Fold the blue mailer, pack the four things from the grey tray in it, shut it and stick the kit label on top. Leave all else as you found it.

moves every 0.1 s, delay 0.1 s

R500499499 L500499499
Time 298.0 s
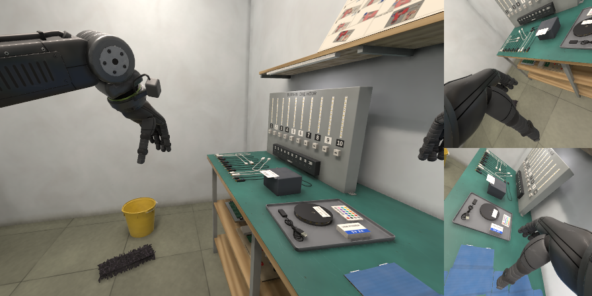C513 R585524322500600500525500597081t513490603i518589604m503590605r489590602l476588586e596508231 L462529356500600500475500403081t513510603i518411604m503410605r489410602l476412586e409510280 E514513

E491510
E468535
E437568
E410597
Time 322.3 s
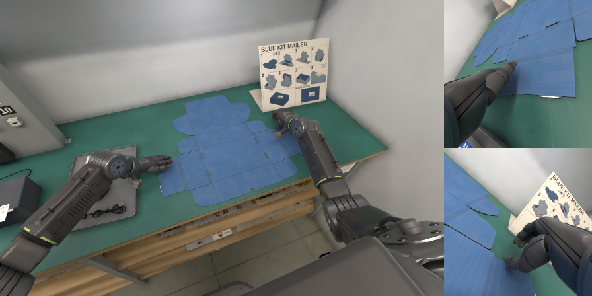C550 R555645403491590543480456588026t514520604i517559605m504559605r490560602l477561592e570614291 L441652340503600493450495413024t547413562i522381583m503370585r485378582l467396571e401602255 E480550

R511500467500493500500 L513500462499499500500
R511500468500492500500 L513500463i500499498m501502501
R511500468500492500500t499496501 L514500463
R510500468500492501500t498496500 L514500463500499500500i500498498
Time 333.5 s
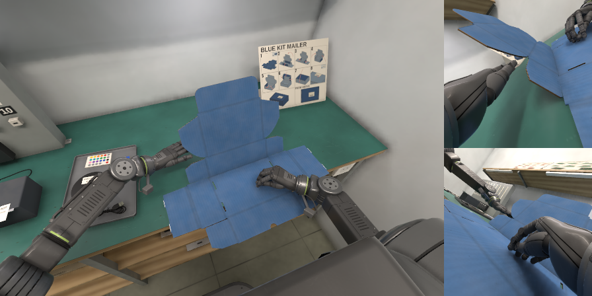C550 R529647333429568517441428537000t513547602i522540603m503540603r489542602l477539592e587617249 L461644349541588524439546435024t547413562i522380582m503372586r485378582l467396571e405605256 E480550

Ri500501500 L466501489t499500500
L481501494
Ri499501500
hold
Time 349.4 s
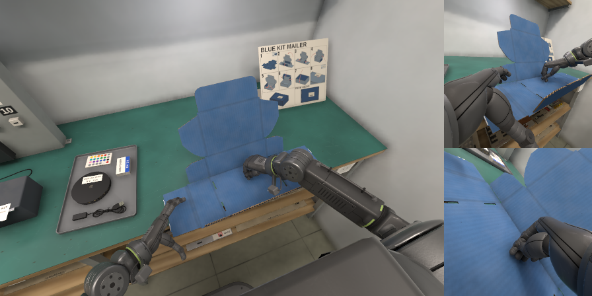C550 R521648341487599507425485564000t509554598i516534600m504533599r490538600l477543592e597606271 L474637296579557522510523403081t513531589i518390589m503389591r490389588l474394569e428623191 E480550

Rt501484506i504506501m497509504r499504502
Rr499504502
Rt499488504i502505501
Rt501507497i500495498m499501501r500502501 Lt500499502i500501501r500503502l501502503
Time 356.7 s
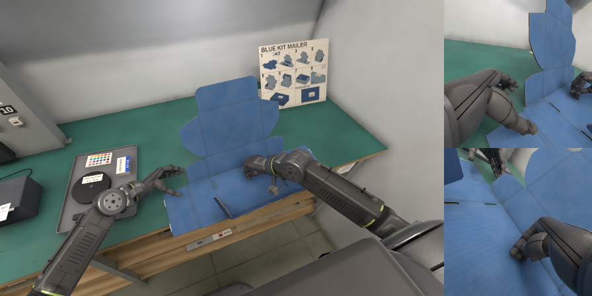C550 R521648341487599507425486564000t510556595i517534601m504534599r490539600l477543592e597606271 L465641333585552506504504400073t513503604i518418605m504418605r490418602l476417589e409618234 E480550

Rt500483507i503508505 L533498486500499497500
L526497471500498495500
Rt499486507i503508504r499502501 L524495465500498493500
Ri503509503 L528493466501498491500
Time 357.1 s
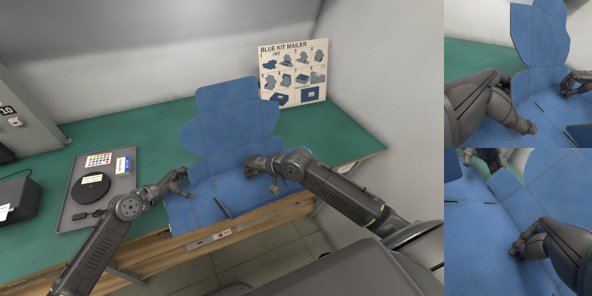C550 R521648341487599507425485564000t511552597i518533602m503537600r490541601l477543592e597606271 L475641329586550507506504400074t513503604i517416605m504418605r490418602l476417589e414621233 E480550

L534492477501498490500i500503501
Rt498487506i504509502 L539491490501498490500
Rt498486507 L541492505501498490500i501504501
L539495515501498490500
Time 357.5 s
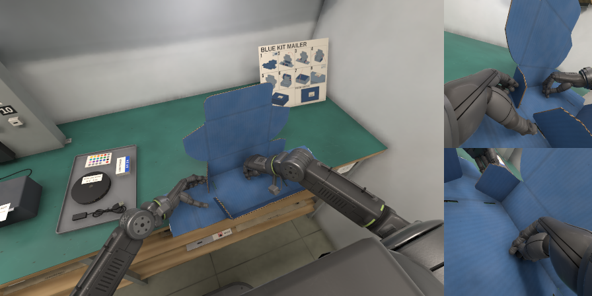C550 R521648341487599507425485564000t511552598i518534600m503538600r489541601l477543592e597606271 L486638322591540510509504401073t513503604i517417605m504418605r490418602l476417589e419624225 E480550

Rt497487506 L533498521501498492500i502503500
L524500522501499494500
Ri504507503r500501501 L514501516e508499517
R500507498499500500500m498504502 L503501505i500498500e499498507
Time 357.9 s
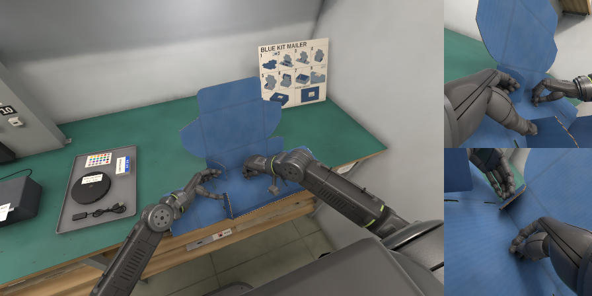C550 R521648341487599508424485564000t511549600i519536600m503538601r489542601l477543592e597606271 L496637328594532512511504401072t512504604i518421606m504419605r490418602l476417589e428626231 E480550

L490500491500500502500i499498500e489498492
Rt498492503i502505502m499503502 L476499478499500504500i499498500
Rt500508495i501498500m499499501r500499500 L462498469
Rt503521483i499490496m501495499r501498499 L451497465
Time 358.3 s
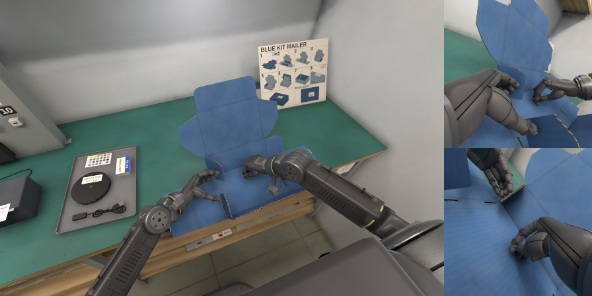C550 R521648341487599508424485564000t512549600i519536600m503538600r490542601l477543592e596606271 L493637325593534512511504401072t512504604i518418606m504418605r490418602l476417589e425626230 E480550

Rt505524479i498488495m501493498r501497499 L444498464501500499500
Rt505518484i498487494 L445498465503500499500t500499500
Rt506513489i500487493 L457499466508500503500
Rt505512490i500487493 L472501468512499509500i500501500
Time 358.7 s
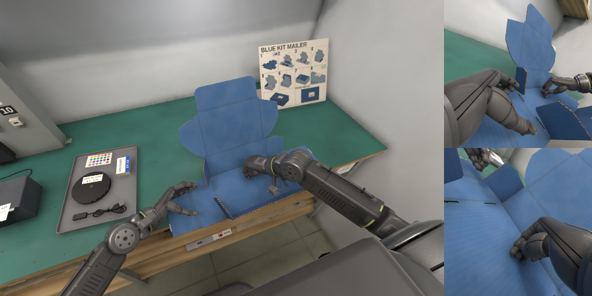C550 R521648341487599507425485564000t512559593i517534600m504534600r490539600l477543592e597607271 L476636314593534513512505401072t512503604i518418605m504418605r490418602l476417589e411621218 E480550

Rt504513490r500499500 L487502471515499513500
Ri499486493 L497504474517499515500m500501500r500501500l500501500
Rt503510493i500488493m499499499 L503504476517499516500
Rt502504498i500493497m498501501r500501501 L505505476518499516500t500499500
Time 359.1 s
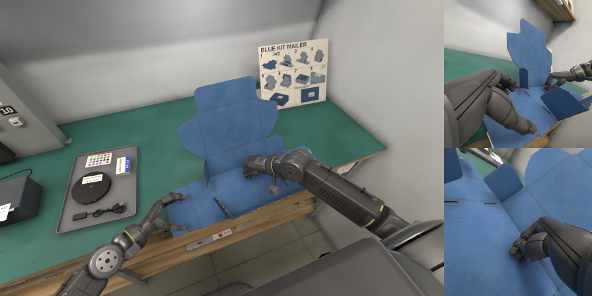C550 R521648341487599507425485564000t513558594i517534601m504534600r490538600l477543592e597606271 L470638305587544521511524403071t512503604i518419606m504419605r490418602l476418589e404617207 E480550

Rt500498503i501497498m497504502 L505505477518498517500
Rt499491507i502500500m497507503r499502501 L506504478518499517500i500501500r500501500l501502501
Rt500483509i503506502m497508503r499503501 L506505478517498517500e470479503
Rt499483508i502508504 L505506476517499517500m500501500e468477507
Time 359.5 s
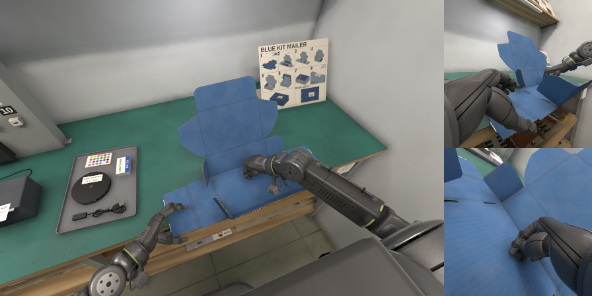C550 R521648341487599507425485564000t511555597i518533600m503536600r490539600l477543592e597606271 L471639298578554533506545411069t513502604i518420606m504419605r490419602l477419589e403614200 E480550

Rt499486506 L503507476517498517500
Ri502507503 L503506476517499516500t500499500
Ri503507503r500502501 L505505476517499516500r500501500
Rt498489505m498505503 L505506477517499516500i500501500
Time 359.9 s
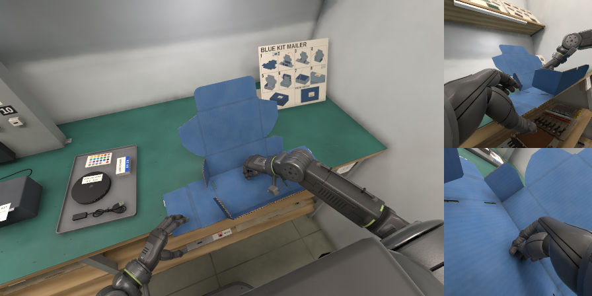C550 R521648341487599507425485564000t511551599i518534600m503537600r490540601l477543592e597606271 L472642290566560546498562421068t513501604i518420606m504420605r490420602l477421590e395608201 E480550

L506506477518499517500m500501500
Rt498488505i503507503 L505510478517499516500
Ri504507502 L505522480515499515500
Rt498486505i504508503r500503501 L504537483512499511500
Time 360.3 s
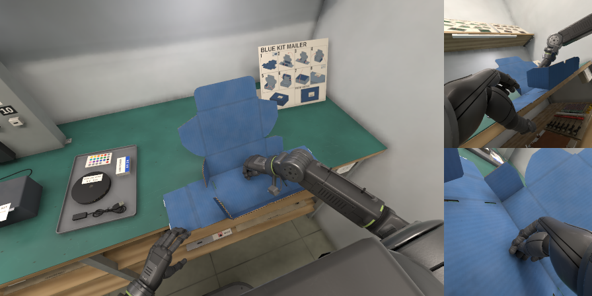C550 R521648341487599508424485564000t511551600i518535600m503537600r490540601l477543592e597606271 L473644283554561559486575435067t513501604i517421606m504421605r490420602l477421590e395607197 E480550

Rt498487505 L504552488507499507500
Rt499497501i501501501m499503503r500502501 L502556495
Rt501509494i500495499m499500501r500501500 L497546507
Rt503517486i499490497m500497500r500499500 L494530515
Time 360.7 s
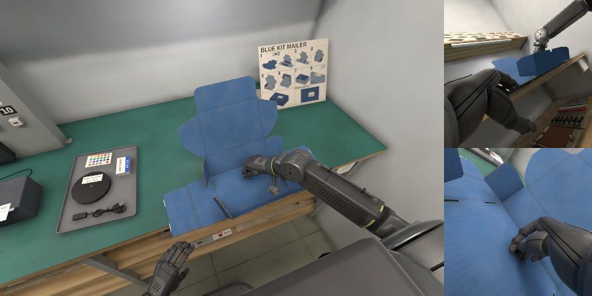C550 R521648341487599508425485564000t511550601i520537600m503537600r490541600l477543592e597606271 L474660280548559565481579442067t513501604i517421606m504421605r490420602l477421590e399611199 E480550

Rt505517486i498491497 L494515514
Rt507519482i498487493m500495498r500498499
Rt507517486i500485492r500498499
Rt507515488i500486493m500497499
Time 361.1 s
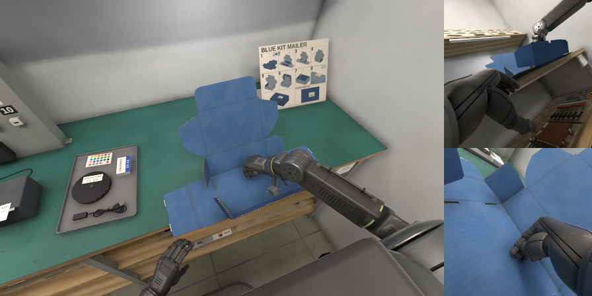C550 R521648341487599507425485564000t511558594i516534600m504534600r490539600l477543592e597607271 L472665284548559564481579442067t513501604i517421606m504421605r490420602l477421590e402614204 E480550

hold
Ri499486492
Rt503512491i500487492m500499499
Rt502506498i500491495m498501501r500501501 L499500501
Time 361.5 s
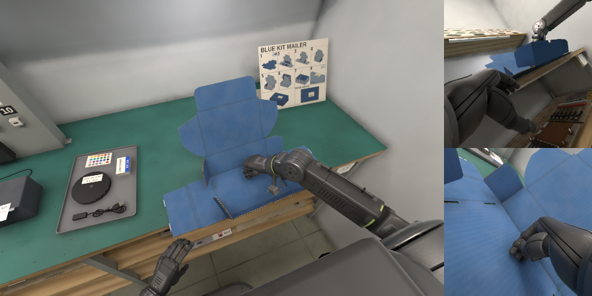C550 R521648341487599507425485564000t513557594i517535602m504533600r490538600l477543592e597606271 L472665284548560564481579441067t513501604i517421606m504421605r490420602l477421590e401614204 E480550

Rt501499502i501497498m498504502r500502501
Rt502491506i502502501m498506503r500503502
Rt501482508i502507504m497508504r500503502 L500500500
Ri502509505
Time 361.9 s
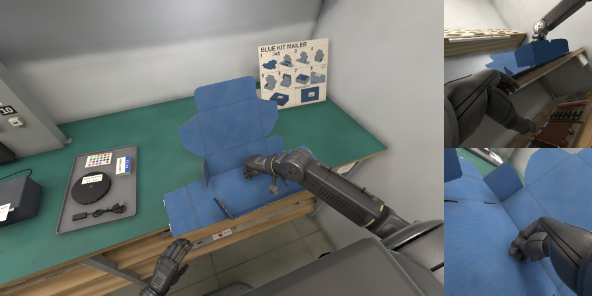C550 R521648341487599507425485564000t511555597i518533600m504535600r490540601l477543592e597606271 L472665284548560564481579441067t513501604i517421606m504421605r490420602l477421590e401614204 E480550

Rt499486505
Rt499487505m498506503
Rt499488505i503507502
Rt499488506 L500500501
Rt498488506 L497500507
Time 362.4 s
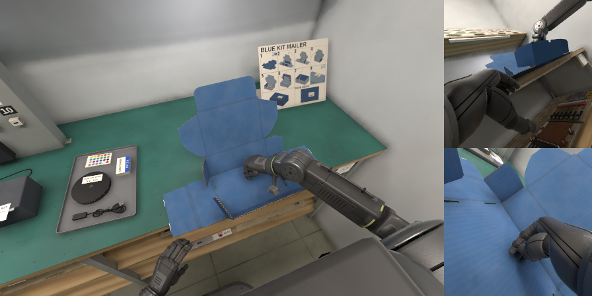C550 R521648341487599507425485564000t511551598i518534601m503536601r490541602l477543592e597606271 L472665284548560564481579441067t513501604i517421606m504421605r490420602l477421590e401614204 E480550

Rt498488506i503507503 L494499514
L493497522
Rt498488505i504507502 L493495525500501500500e495500517
L500487524501501500500e496500514
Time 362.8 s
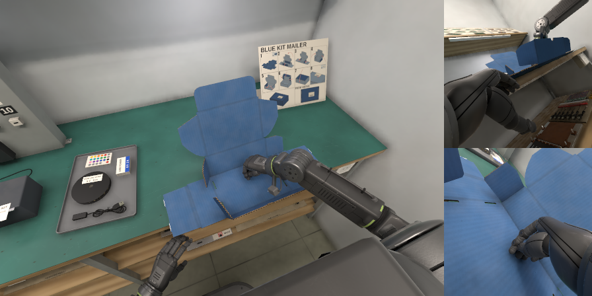C550 R521648341487599508424485564000t511551600i518535601m503536601r490541601l477543592e597606271 L470665287548560564481579441067t513501604i517421606m504421605r490420602l477421590e401614206 E480550

L508478520501502500500
Rt498489504i501505503 L512468514502504501500
Rt500501499i500499501m499503502r500501500 L510462510504508501500
Rt501509494i499494499m499501501r500499500 L508458509505511500500l499499500
